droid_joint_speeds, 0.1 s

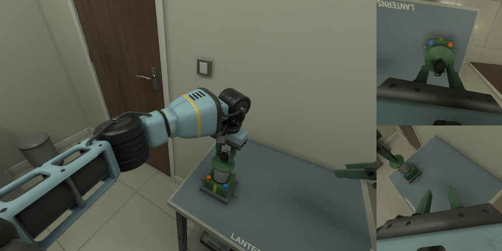R joints 77 62 -57 105 -98 61 -3, 552 -277 265, 49 44 -75, 66 -75 0, 38. L joints 95 4 -78 52 -104 93 -156, 589 40 184, -1 0 -100, 39 92 0, 40. Torso joints 489. Base. Camera 134 27 629, 77 25 -58, 31 -95 0

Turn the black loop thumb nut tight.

[0.00, 0.00, 0.00, 0.00, 0.00, 0.00, 0.00, 0.66, -0.04, 0.06, 0.06, 0.11, -0.10, 0.00, 2.00, 0.64, 0.000, 0.000, 0.000, 0.00]
